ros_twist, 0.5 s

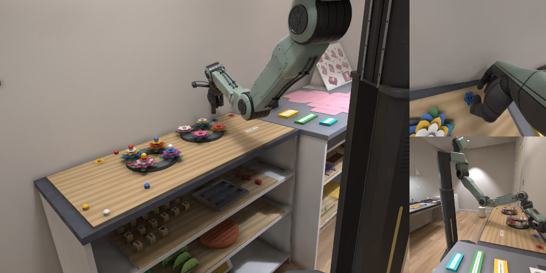R 358 -694 51, 0 0 -100, -4 -100 0, 8, tips 22 37 129, 24 76 131, 8 52 90, -13 49 79. Base. Camera 324 800 514, 6 -93 -37, -100 -4 -6

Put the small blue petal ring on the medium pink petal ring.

twist: {linear: {x: 0.002, y: 0.000, z: -0.072}, angular: {x: 0.00, y: 0.00, z: 0.00}}
gripper: {position: 0.008}
thumb: {thumb_x: 0.000, thumb_y: 0.000, thumb_z: 0.000}
index: {index_x: 0.000, index_y: 0.000, index_z: 0.000}
middle: {middle_x: 0.000, middle_y: 0.000, middle_z: 0.000}
ring: {ring_x: 0.000, ring_y: 0.000, ring_z: 0.000}
cmd_vel: {linear: {x: 0.000, y: 0.000}, angular: {z: 0.000}}
